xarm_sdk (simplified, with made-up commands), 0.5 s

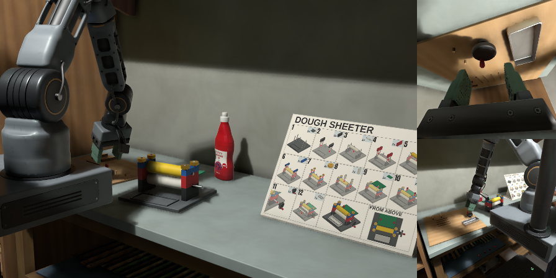R 406 196 81, 7 41 -91, -99 17 0, 56. Base. Camera -605 -1067 483, 74 64 -22, 66 -75 0
arm.set_servo_cartesian([405.9, 196.0, 81.0, 179.7, 24.7, -100.0])
arm.set_gripper_position(509)
base.move(0.0, 0.0, 0.0)

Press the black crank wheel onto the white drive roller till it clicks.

arm.set_servo_cartesian([405.9, 197.6, 42.0, 180.0, 25.1, -99.4])
